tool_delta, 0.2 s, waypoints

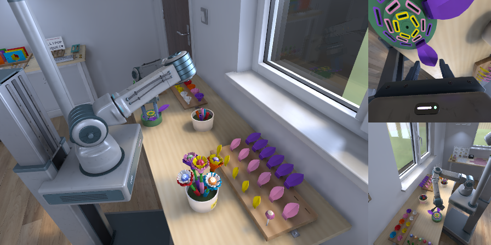R -223 646 953, 14 89 -43, 98 -18 -6, 50. Base. Camera 704, -5 59 81, 100 9 0

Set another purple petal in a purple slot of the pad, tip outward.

R489506477 B500500500
